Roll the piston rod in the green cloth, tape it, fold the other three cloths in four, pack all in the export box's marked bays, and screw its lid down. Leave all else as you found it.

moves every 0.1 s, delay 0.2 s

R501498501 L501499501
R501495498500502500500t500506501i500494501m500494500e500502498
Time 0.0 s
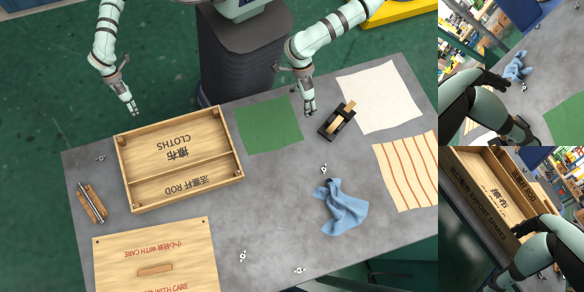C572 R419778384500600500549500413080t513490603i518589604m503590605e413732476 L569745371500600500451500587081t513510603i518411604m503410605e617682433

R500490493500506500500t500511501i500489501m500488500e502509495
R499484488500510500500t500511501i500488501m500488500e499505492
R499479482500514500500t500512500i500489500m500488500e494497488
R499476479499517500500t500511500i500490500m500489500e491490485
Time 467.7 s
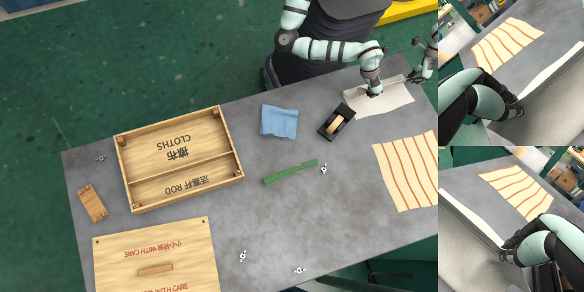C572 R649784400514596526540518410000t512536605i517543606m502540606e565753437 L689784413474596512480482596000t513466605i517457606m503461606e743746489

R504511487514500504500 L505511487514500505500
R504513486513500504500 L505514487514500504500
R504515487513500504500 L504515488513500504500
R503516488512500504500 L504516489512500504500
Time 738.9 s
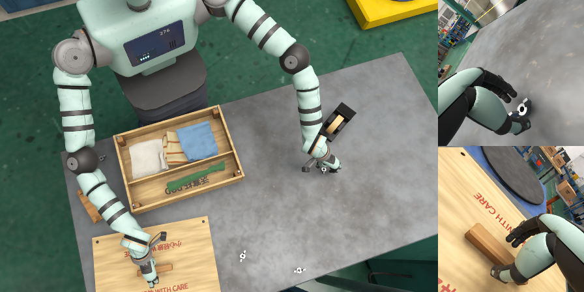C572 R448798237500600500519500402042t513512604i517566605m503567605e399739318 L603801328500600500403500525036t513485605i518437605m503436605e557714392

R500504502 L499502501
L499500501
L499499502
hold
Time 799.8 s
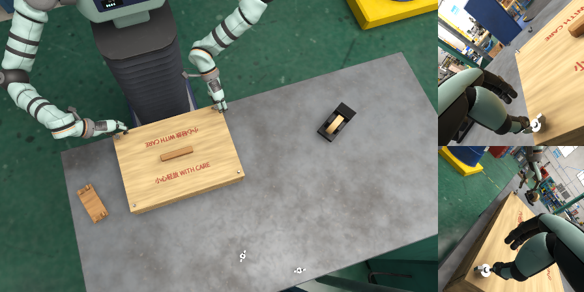C572 R412773353517599504596483523032t513517604i518562605m503562605e328745390 L501773380509599486446517583032t513483605i518438605m504438605e534687435

hold
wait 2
R501499501 L501499500
hold
L501499501
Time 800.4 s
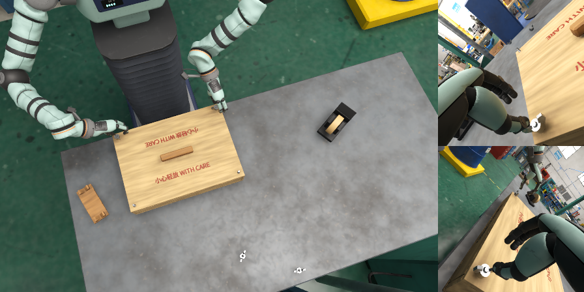C572 R412773353516599504596483523032t513517604i518562605m503562605e328745390 L501773380509599486446517582032t513483605i518438605m504438605e534687435

hold
hold
hold
Lt513495500i501491500m500496501
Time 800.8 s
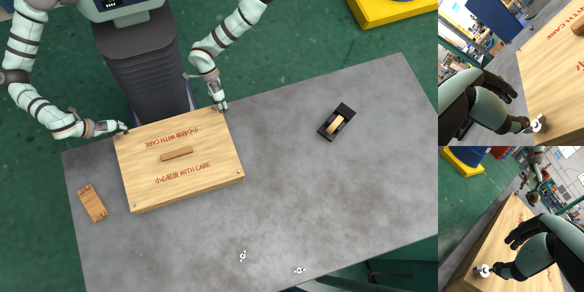C572 R412773353516599504596483523032t513517604i518562605m503562605e328745390 L501774380509599486446517582032t513483605i518438605m504438605e534687435

Lt534477493i502473497m500482503
Lt544460480i504453486m500453496
Lt532447467i504455481m500441483
Lt503445461i503467480m500453479
Lt488461472m500475483
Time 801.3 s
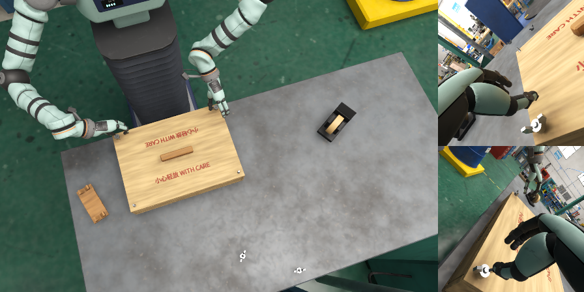C572 R412773353516599504596483523032t513517604i518562605m503562605e328745390 L501774380509599486446517582041t557450590i521397596m504397604e534687435

Lt487481486i500496496m500495495
Lt494498500i497509508m500507506
Lt498512508i492534521m499540518
Lt493525511i493560522m500575502
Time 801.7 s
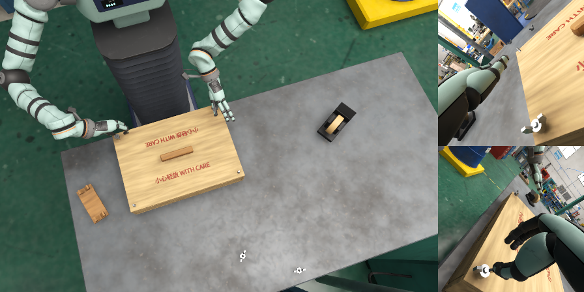C572 R412773353516599504596483523032t513517604i518562605m503562605e328745390 L501774380509599486446517582021t548414563i522384586m503376591e534687435

Lt482535508i496566512m502579471
Lt474538498i499547502m502552461
Lt479528496i499522497
Lt487515496i499506499
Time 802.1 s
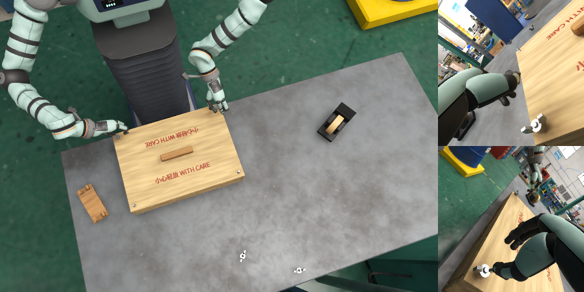C572 R412773353516599504596483523032t513517604i518562605m503562605e328745390 L501774380509599486446517582000t532445573i514450607m505460577e534687435

Lt495505497m500501494
Lt497504498i500502500m500501498
Rt513506501i500509500m500504501 Lm500500498
Rt533521495i502527497m500522502 Li501504499m500500498
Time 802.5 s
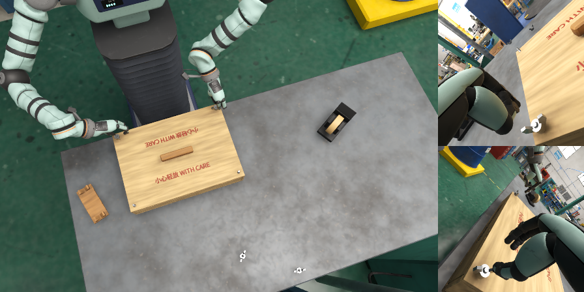C572 R412773353516599504596483523032t513517604i518562605m503562605e328745390 L501774380509599486446517582000t519460568i514456606m505463565e534687435

Rt543539482i503547486m500543497
Rt533552467i504545481m500555485
Rt505554461i503533480m500545480
Rt491539471m500522487
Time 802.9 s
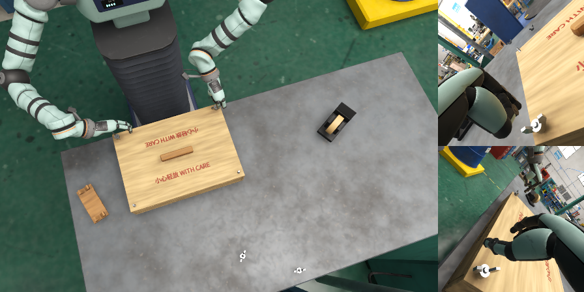C572 R412773353516599504596483523040t556549591i520603596m503601605e328745390 L501774380509599486446517582000t518463568i515459605m505463563e534687435

Rt494517485i500504496m500509492
Rt495503499i497495505m500497502
Rt496488509i493469520m500468515
Rt488477512i493442523m500427504
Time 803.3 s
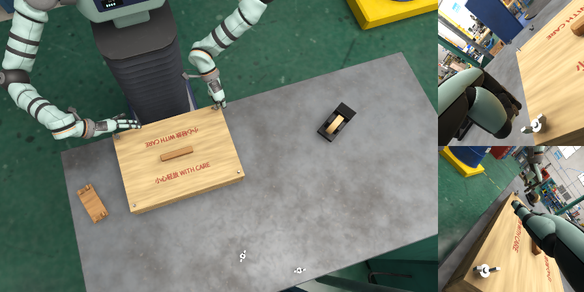C572 R412773353516599504596483523023t552584563i521617586m503624590e328745390 L501774380509599486446517582000t518463568i515459605m505463563e534687435

Rt479465507i495435515m502420475
Rt472462496i499448503m502444458
Rt480473494i500472497
Rt487483495
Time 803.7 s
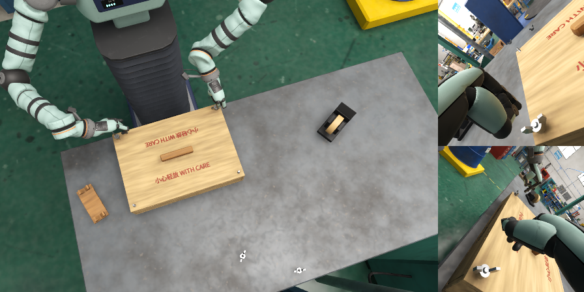C572 R412773353516599504596483523000t531555574i514553608m504541578e328745390 L501774380509599486446517582000t518463568i515459605m505463563e534687435

Rt494494497i500495499
R500499501i500497499 L500499501
R500503502t498499499i500498499 L500503501
R500508502t499499499i500499500e504509503 L500508502
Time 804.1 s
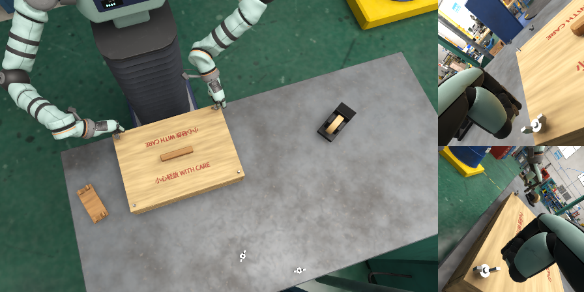C572 R412773353516599504596483523000t519538568i514541605m505537563e328746390 L501774380509599486446517582000t518463568i515459605m505463563e534687435

R500511501 L500511502
R500511501i500499500 L500512501
R500509501i500499500 L499509501
R500507500 L499506501e501513500
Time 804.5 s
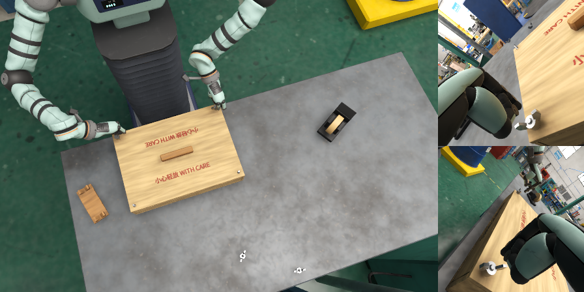C572 R412778354517599504596483523000t518538567i514541605m505537563e330749392 L501778380509599486446517582000t518463568i515459605m505463563e533691434

R500503498 L497503501e502512501
R500500495 L494500501e500509499
R499499494 L492499501
R498498494 L492499502
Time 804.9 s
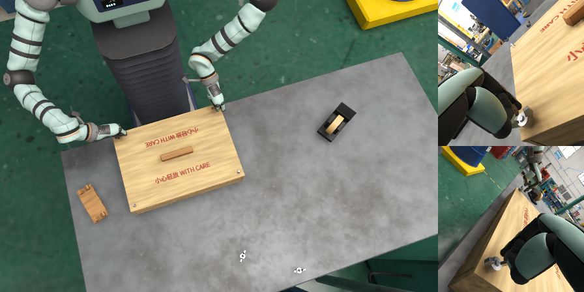C572 R412781352516599504596483523000t518537567i515540604m505537563e331750392 L500781380510599486446517582000t518463568i515459605m505463563e534695434

R497498494 L492498503
R496498494 L493499505
R494498495 L494499507
R493499496 L495499508
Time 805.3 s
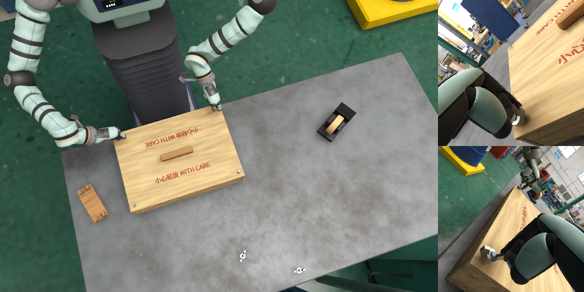C572 R411781349517599504596483523000t518537567i514541605m505537563e331749391 L497781381509599486446517582000t518463568i515459605m505463563e533696433

R493499498 L496499508i500503499
R492498500 L498498509i500504499
R491498501 L500498510i500505498
R491498503i500497499 L501499510
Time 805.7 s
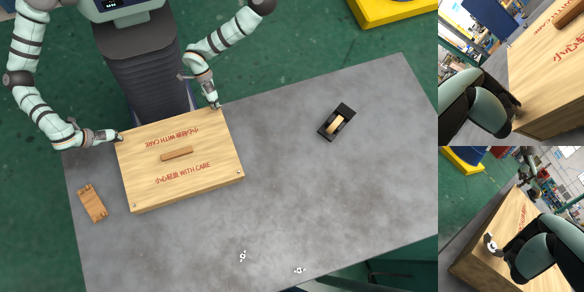C572 R408781348517599504596483523000t518537567i514542605m505537563e330748391 L495781384509599486446517583000t518463568i514457605m505463563e533697433

R492499505 L503499509
R493499506i501496499 L504499509i500502499e506505508
R495498506 L506499507i500502499e508505510
R496498507 L507498505i500502499e507505510
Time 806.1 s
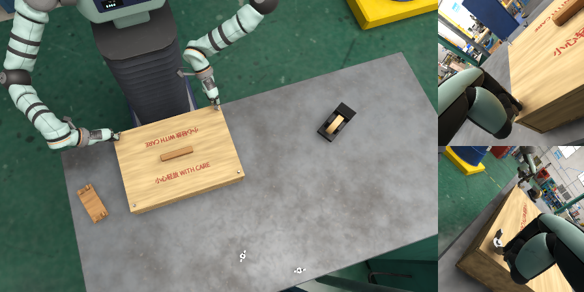C572 R405781349517599504596483523000t518537567i514542605m505537563e327748393 L496781387509599486446517583000t518463568i515463604m505463563e535698436

R497498509 L508498504e506502509
R498498509i500497499 L509498503i500499500e504499507
R500499509 L509499501
R501499509 L508499499i499498501
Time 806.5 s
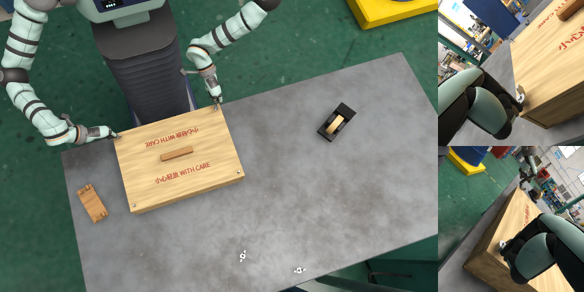C572 R403781352516599504596483523000t518537567i515539604m505537563e325748394 L499781388509599486446517582000t518464568i515465603m505463563e538699440

R503499509 L508499498i499497501
R504498508 L508499496
R506498507 L506499495i499497501
R507498506i500501500 L504498494i499496501
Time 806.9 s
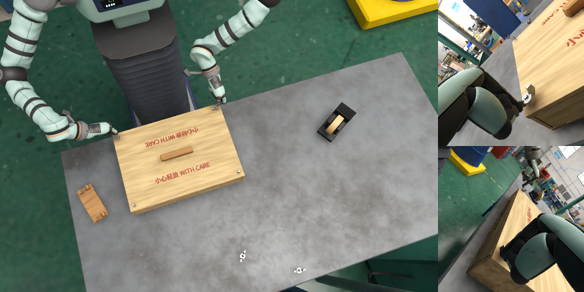C572 R404781355516599504596483523000t518537567i515537604m505537563e324749396 L503781387509599486446517583000t518464568i515465603m505463563e539698441

R507498504 L503498493i499495502
R508499503 L502498492i499494502
R509499502 L500499492
R508498501i499503501 L498499493i499494502
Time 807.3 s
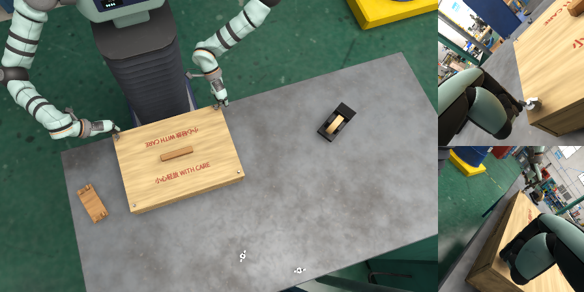C572 R407781356516599504596483523000t518537568i515536603m505537563e325749395 L504781384509599486446517583000t518464568i515463603m505463563e539697441

R508498499i499504501 L496499494i499494502
R507499497i499505502 L494499494i499493502
R506499496 L493499495i499494501
R505499495 L493498497
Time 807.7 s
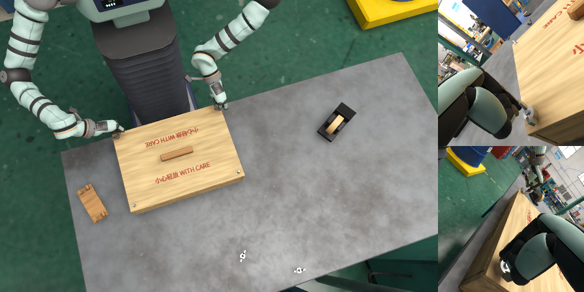C572 R410781356516599504596483523000t518536568i515536603m505537563e328750394 L502781381510599486446517582000t518463568i514458605m505463563e537698438

R504499494i499506502 L492498499e494499492
R502498493i499507502 L491499500i499498500
R500498493 L491499502
R499499493i499504501 L492498503
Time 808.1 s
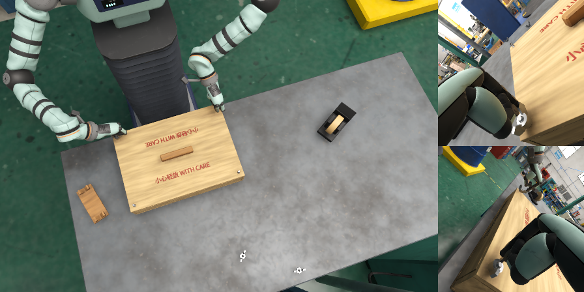C572 R412780353516599504596483523000t518537567i514541605m505537563e330749392 L499781380510599486446517582000t518463568i514457605m505463563e535698435

L495498503i500499500
hold
Ri499501500 Li500500499
Li500500499
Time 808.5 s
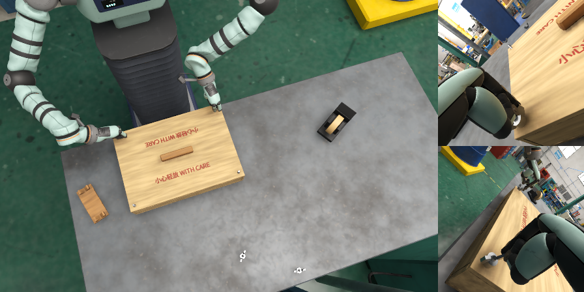C572 R412781351516599504596483523000t518537567i514544606m505537563e331749391 L497781380509599486446517583000t518463568i514457605m505463563e535699435

Ri500500499 Li500501499
hold
Li500500499
Li500500499
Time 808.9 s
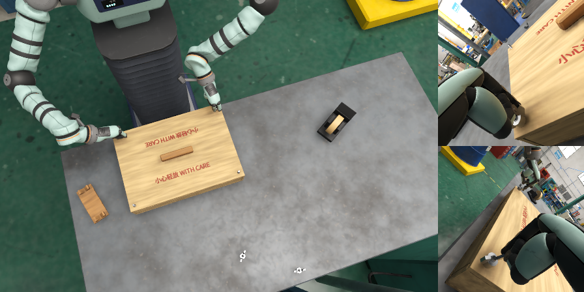C572 R412781351516599504596483523000t518537567i514542605m505537563e331749391 L497781380509599486446517582000t518463568i514459605m505463563e535699435

Ri500501500 Li500499499
R497499498 L496499503
R495499495i500500499 L493500506i500498500
R493499495 L493499508i500498500
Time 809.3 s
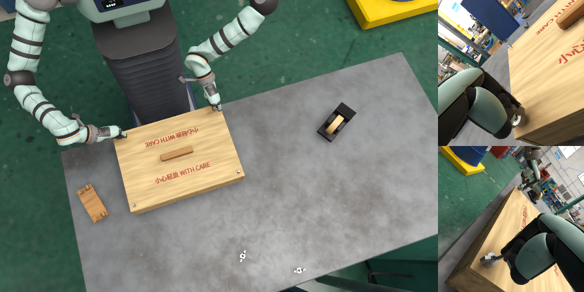C572 R412781351516599504596483523000t518537567i514542605m505537563e331749391 L497781380509599486446517582000t518463568i514459605m505463563e534699434

R492499496 L494499508i499498500
R492499497 L496499509
R492499498 L498499509
R492498499i500500499 L500498509
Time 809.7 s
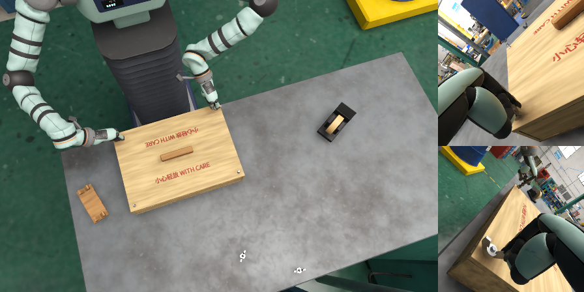C572 R409781348516599504596483523000t518537567i514541605m505537563e330748391 L495781383509599486446517582000t518463568i514458605m505463563e534700434

R492498501 L502498509
R492499503 L504499509i500498500
R492499504i500501500 L505499508i499498500
R493498506 L506498506i499497500
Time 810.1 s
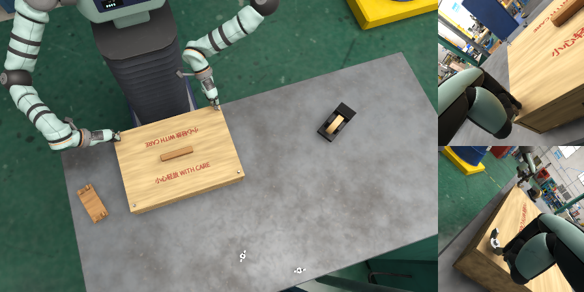C572 R406781348517599504596483523000t518537567i514541605m505537563e328748392 L496781387509599486446517583000t518463568i514459605m505463563e536700436

R494498507 L507498505i499497500
R496498508i499502500 L508499504i499496500
R497498509i499503500 L509499502i499495500e502497504
R499499509 L509499500e502495503
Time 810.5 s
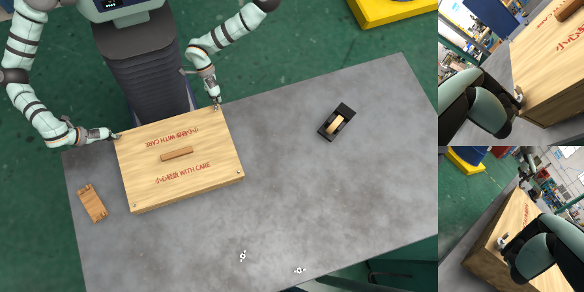C572 R403781350517599504596483523000t518537567i514540605m505537563e325748394 L498781388509599486446517583000t518463568i514460604m505463563e538700439

R501499509i499504500 L509498499i499494501
R502499509 L508498497i499493501
R503498509i499505501 L507499496i499493501
R505498508i499505501 L506499495
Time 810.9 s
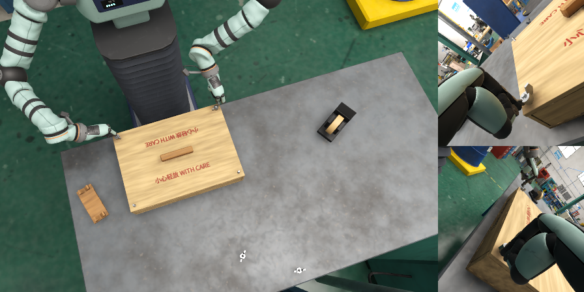C572 R403781354516599504596483523000t518537567i514540605m505537563e324748395 L502781387509599486446517583000t518463568i515461604m505463563e539698441

R507498507 L504498494i498491502
R508499505i499506501 L503498492i498490502
R508499504 L501498492i498490502
R508499503i499507501 L499499493
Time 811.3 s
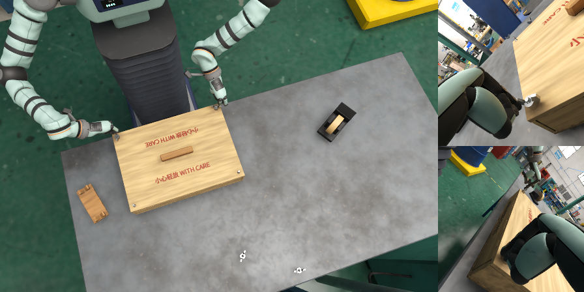C572 R405781356517599504596483523000t518537567i514540604m505537563e324749396 L503781385509599486446517583000t518463568i514459605m505463563e539698441

R508498501 L498499493i498492501
R508498499i498508501 L496499494
R508498498i498509501 L495499495
R507499496 L494499496i499495500
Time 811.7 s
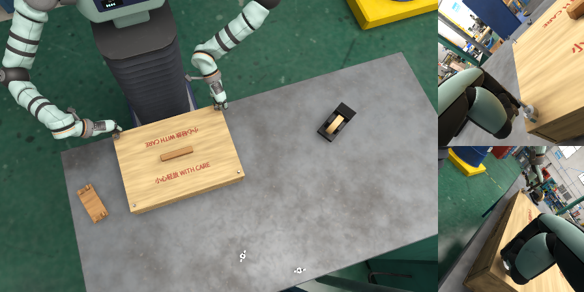C572 R409781356516599504596483523000t518537567i514540605m505537563e326749394 L502781381509599486446517582000t518463568i514455606m505463563e537698439

R505499495i498508501 L493498497i499496500
R504499494 L492498499
R503498493 L492499500i499497500e494499492
R501498493 L491499502i499497500e495499493
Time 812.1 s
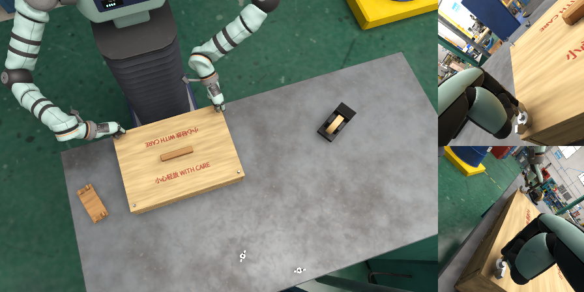C572 R411781354516599504596483523000t518537567i514543605m505537563e329749393 L500781380510599486446517582000t518463568i513453606m505463563e536699436

R499499493 L492499503i499498500
R497498493i499504500 L493499505
R496498494 L493499506
R497499496i499503500 L495498505i500500499
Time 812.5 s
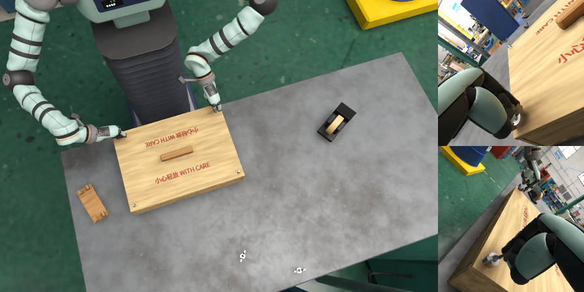C572 R411781351517599504596483523000t518537567i514545606m505537563e331749391 L497781381509599486446517582000t518463568i513453606m505463563e534699434

hold
R499498500i499502500 Li500501499
Li500502499
Ri500501500 Li500502499
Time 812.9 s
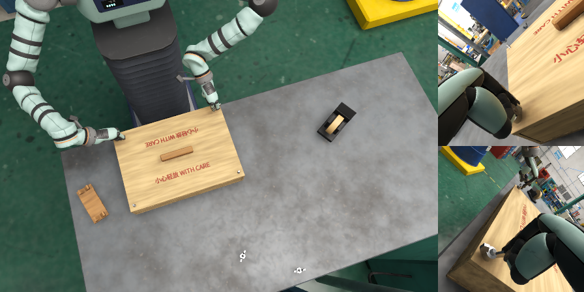C572 R411781349517599504596483523000t518537567i514545606m505537563e331748391 L495781382509599486446517582000t518463568i513454606m505463563e534699434

Ri500501499 Li500503499
Ri500500499 Li500503499
Ri500500499
Ri500500499 Li500502499
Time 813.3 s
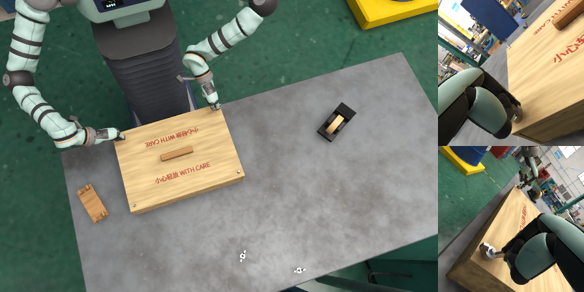C572 R411781349516599504596483523000t518537567i514544606m505537563e331748391 L496781382509599486446517582000t518463568i514457605m505463563e534699434

Ri500500499 Li500501499
hold
hold
hold
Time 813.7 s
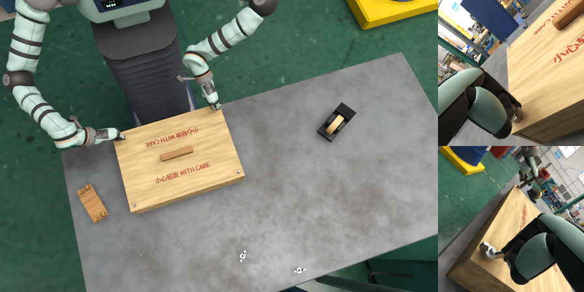C572 R411781349516599504596483523000t518537567i514543605m505537563e331748391 L496781382509599486446517582000t518463568i514459605m505463563e534699434

R497499501 L498499503i500499500
R494499500 L497500505
R493499499i500500499 L497499506i500498500
R494499499 L497499506
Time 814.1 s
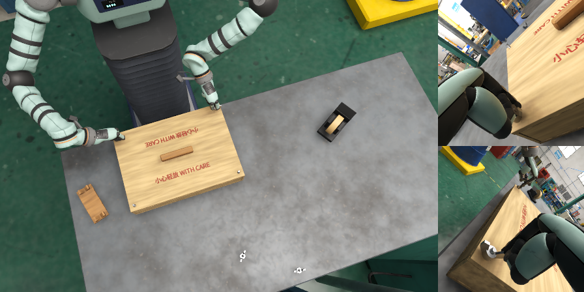C572 R410781349516599504596483523000t518537567i514543605m505537563e330748391 L495781382509599486446517582000t518463568i514459605m505463563e534699434

R494499499 L497499506i499498500
R494498500 L498498507i499498500
R494498501 L499498507
R494498501 L499499506i499497500
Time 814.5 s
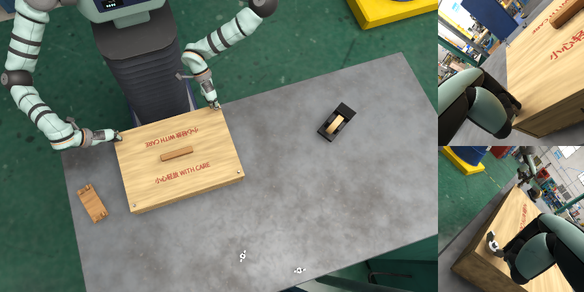C572 R408781348516599504596483523000t518537567i514543605m505537563e329748391 L494781384509599486446517583000t518463568i514459605m505463563e534700434

Li499497500
L500498502
R499499501 L500498502
Li499497500
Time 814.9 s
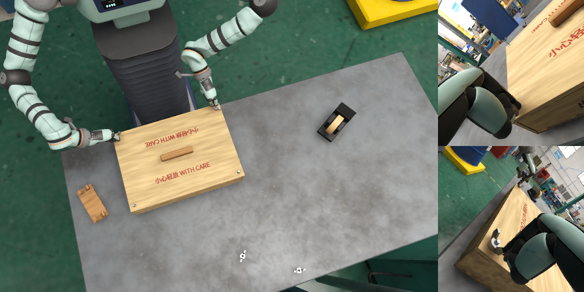C572 R406781348516599504596483523000t518537567i514542605m505537563e328747392 L494781386509599486446517583000t518463568i514458605m505463563e534700434

Li499497500
R498498503 L502498503i499497500
R496499504 L504498504i499497500
R495499504i500502500e499503504 L505499505i499496500
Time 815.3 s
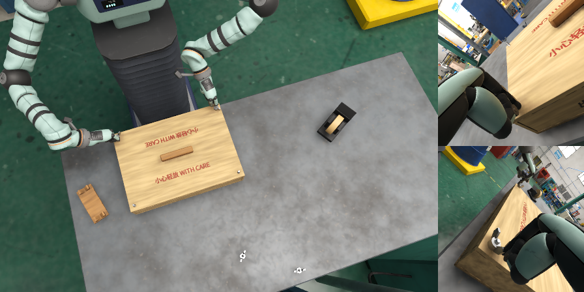C572 R406781348516599504596483523000t518537567i514542605m505537563e328747392 L494781386509599486446517583000t518463568i514458605m505463563e535700435

R495499505 L504499505
R496499506 L504499505
R496498506 L505499505
R497498506 L506499504i499495501
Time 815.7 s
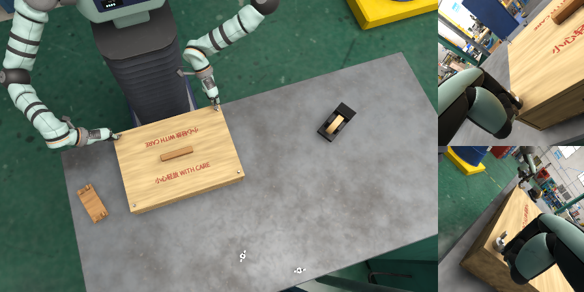C572 R404781350516599504596483523000t518537567i514542605m505537563e327748394 L496781387509599486446517583000t518463568i514458605m505463563e536700437

R499498506 L506499504
R500498505i499503500
hold
hold
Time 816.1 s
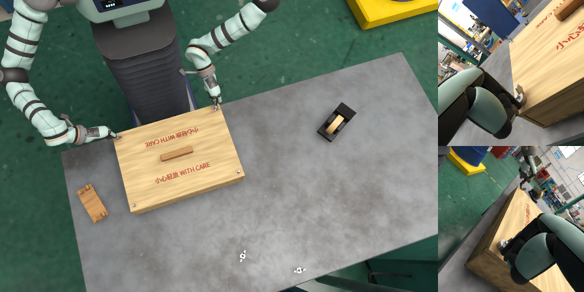C572 R403781351516599504596483523000t518537567i514541605m505537563e325748395 L498781388509599486446517583000t518463568i514458605m505463563e537699438

Ri499504500
L501498501
R500494501i499504501 L501494501i499494501
R501489502500499500500i499505501 L501489501i499494501
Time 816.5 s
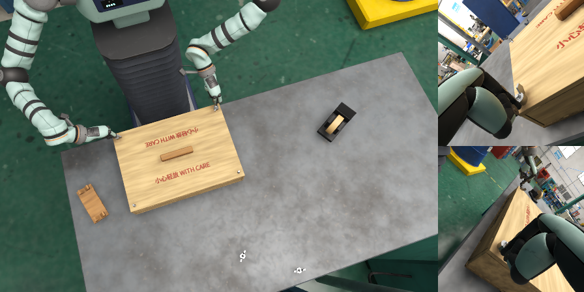C572 R403781351517599504596483523000t518537567i514541605m505537563e325748395 L498781388509599486446517583000t518463568i514459605m505463563e537699438

R502486502499494501500 L501487500500497501500i499494501e498488498
R503487502498489502500i499504500 L501487498502494502500i499494501e496489496
R504490502498486503500i500501500 L501490496503492502500i500499500e496492495
R505494502498484504500i500499500 L502494495503491503500i500502499
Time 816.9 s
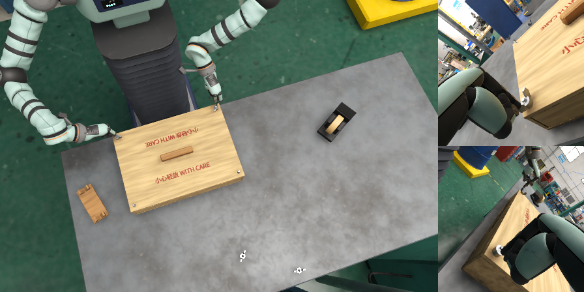C572 R404777352515599504594485531000t518537567i514542605m505537563e326745391 L498777388508599487442515580000t518463568i514457605m505463563e537695438

R505496502498483504500i500499500 L501496495503491503500
R505496502498482504500 L501496496503490503500i500501500
R505496503497482504500 L501496497503490503500
R505496503497483504500 L501496496503491503500
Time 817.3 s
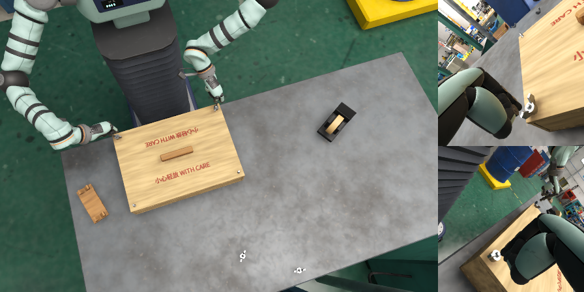C572 R405775352508600504583491555000t518537567i514541605m505537563e332741385 L499775386505600493431509572000t518463568i515461604m505463563e535693436

R505496503498483504500 L501497496503491503500
R504497503498484504500 L501497496503491503500
R504497503498488503500 L501497497503493502500
R502497502498492502500 L500497499502496501500
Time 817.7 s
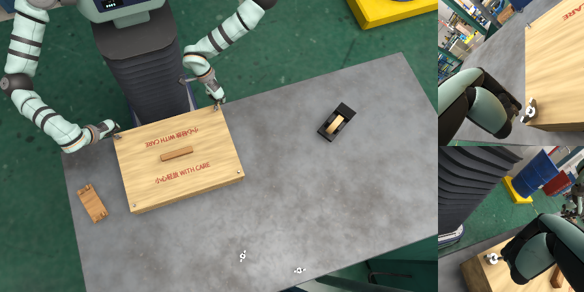C572 R407774353501600501567498574000t518537567i514541605m505537563e339737380 L499774383501600498421502561000t518463568i514460604m505463563e533692434

R500498502499496501500
L500498501
hold
hold
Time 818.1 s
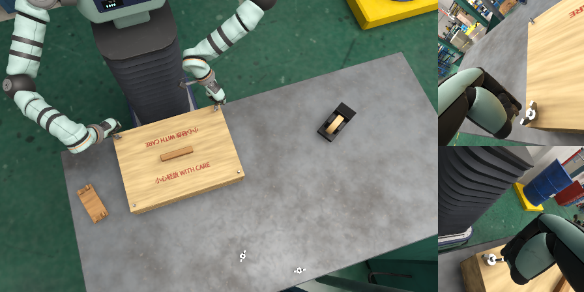C572 R408774353500600500561500579000t518537567i514541605m505537563e340736378 L499774383500600500419500559000t518463568i514460605m505463563e533691433

L500499501i500499500
Lt499499506i499492502m500500503
Lt498507524i499476504m500498517
Lt496527536i500464503m499481536
Lt496543530i502461498m498454538
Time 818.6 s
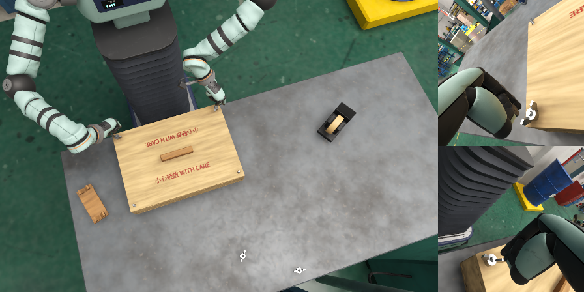C572 R408774353500600500561500579000t518537567i514541605m505537563e340736379 L499774383500600500419500559000t517463575i514452607m505464567e533692433

Lt497540515i504471496m499454526
Lt499527501i504483496m500464509
Lt499513498m500482500
hold
